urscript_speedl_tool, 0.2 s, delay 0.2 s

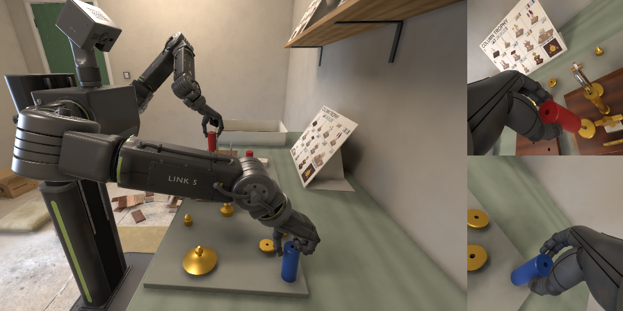R 121 347 338, 0 100 0, 98 0 19, 41, tips 13 14 105, 20 68 106, 5 67 105, -8 34 56, -18 33 50. L -77 232 794, -1 100 0, -98 -1 -20, 26, tips 13 -13 104, 20 -52 106, 6 -51 106, -9 -36 47, -18 -35 43. Base. Camera 440, 0 37 93, 100 0 0

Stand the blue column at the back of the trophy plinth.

speedl(in_tool([0.000, 0.000, 0.000, 0.00, 0.00, 0.00]), a=5) # right
rq_move(166) # right
set_thumb([0.000, 0.011, 0.000]) # right
set_index([0.000, -0.017, 0.000]) # right
set_middle([0.000, -0.016, 0.000]) # right
set_ring([0.000, 0.000, 0.000]) # right
set_little([0.000, 0.000, 0.000]) # right
speedl(in_tool([0.000, -0.001, 0.068, 0.00, 0.00, 0.00]), a=5) # left
rq_move(219) # left
set_thumb([0.000, 0.000, 0.000]) # left
set_index([0.000, 0.000, 0.000]) # left
set_middle([0.000, 0.000, 0.000]) # left
set_ring([0.000, 0.000, 0.000]) # left
set_little([0.000, 0.000, 0.000]) # left
set_base([0.000, 0.000, 0.00])
